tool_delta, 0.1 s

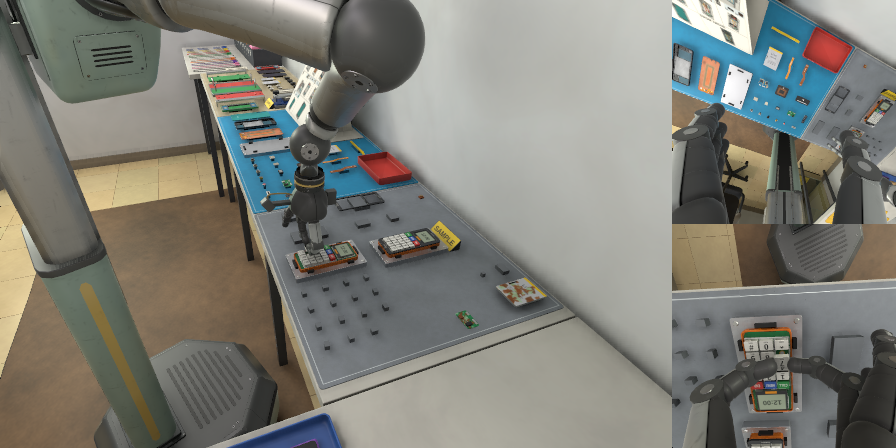R -60 519 680, -5 100 -3, -38 0 93, 10, tips 0 -16 129, 23 95 134, 0 11 131, -23 94 135. L -59 128 1158, 0 100 0, 65 0 -76, 126, tips 0 76 145, 23 -74 147, 0 -74 147, -23 -74 147. Base. Camera 557, 0 56 83, 100 0 0

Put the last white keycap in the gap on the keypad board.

R500500502499500502497t500501499i500500500m500498499r500500500 L500500500500500500500 B500500500
